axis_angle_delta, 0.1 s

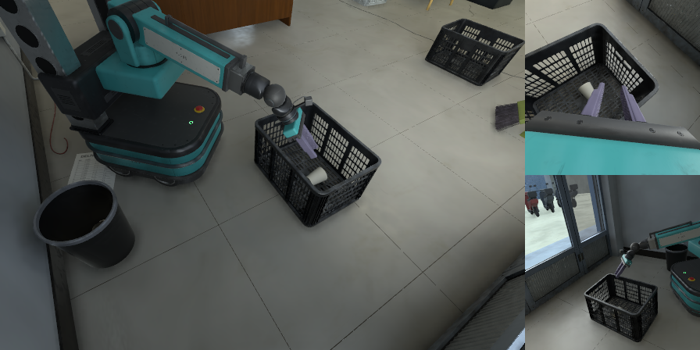R 741 -132 326, 63 1 -78, 0 -100 0, 39. Camera 676 -866 1032, -10 62 -78, 97 22 5

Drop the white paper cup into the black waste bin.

position: 1.3 2.3 -3.4; rotation: -0.05 0.57 0.82 6.9; gripper: 7.0
